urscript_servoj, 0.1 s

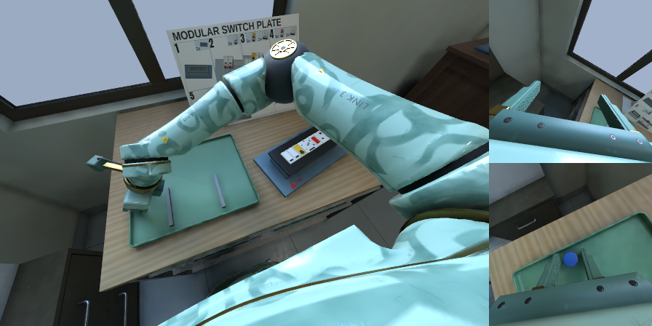R joints 107 -3 -110 93 -121 47 21, 463 180 761, 14 51 -85, 96 -28 -1, 40. L joints 98 107 -24 136 -119 106 18, 386 428 1150, 81 18 -56, 27 -96 9, 110. Torso joints 173. Base. Head -23 57. Camera 209 -27 1189, 50 -21 -84, -39 -92 0
servoj([1.8661, -0.0541, -1.9274, 1.6238, -2.1167, 0.8290, 0.3630]) # right
rq_move(162) # right
servoj([1.7139, 1.8679, -0.4133, 2.3723, -2.0696, 1.8514, 0.3195]) # left
rq_move(0) # left
set_torso([0.173])
set_base([0.000, 0.000, 0.0000])
set_head([-0.3982, 1.0013])

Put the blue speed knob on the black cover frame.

servoj([1.8653, -0.0521, -1.9282, 1.6252, -2.1169, 0.8283, 0.3627]) # right
rq_move(255) # right
set_head([-0.3958, 1.0003])
